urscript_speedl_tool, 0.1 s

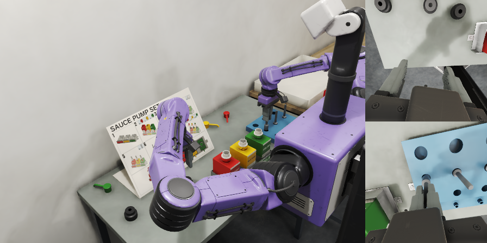R 331 834 1285, 0 100 0, 73 0 68, 9. L -60 705 821, 0 100 0, 87 0 48, 68. Base. Camera 925, -4 54 84, 100 7 0

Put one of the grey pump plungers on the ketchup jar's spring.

speedl(in_tool([-0.018, -0.095, -0.199, 0.00, 0.00, 0.00]), a=5) # right
rq_move(239) # right
speedl(in_tool([0.000, 0.000, 0.000, 0.00, 0.00, 0.00]), a=5) # left
rq_move(71) # left
set_base([0.000, 0.000, 0.00])
